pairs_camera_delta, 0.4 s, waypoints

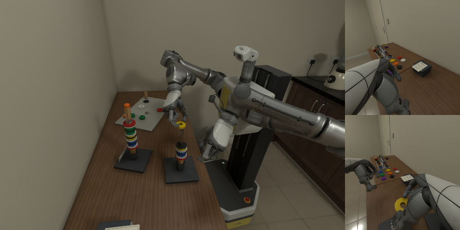R 38 39 748, 38 90 20, -60 41 -68, 22, tips 15 24 123, 17 77 124, 7 49 67, -11 47 60. L 99 138 637, -50 68 53, 21 -50 84, 33, tips 14 -17 124, 16 -84 125, 7 -47 80, -11 -44 71. Base. Camera 710, 2 -85 -52

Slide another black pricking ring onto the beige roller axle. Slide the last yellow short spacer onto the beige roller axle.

R: position x=+9 y=+7 z=-4 rotation rx=-0.1 ry=+0.0 rz=+0.0 grip=-15 thumb thumb_x=-1 thumb_y=+7 thumb_z=-2 index index_x=+1 index_y=-7 index_z=-2 middle middle_x=+0 middle_y=+0 middle_z=+0 ring ring_x=+0 ring_y=+0 ring_z=+0 | L: position x=+0 y=+0 z=+0 grip=+1 thumb thumb_x=+0 thumb_y=+0 thumb_z=+0 index index_x=+0 index_y=+0 index_z=+0 middle middle_x=+0 middle_y=-1 middle_z=-1 ring ring_x=+0 ring_y=+0 ring_z=-1 | base forward=+0 left=+0 turn_left=+0.0
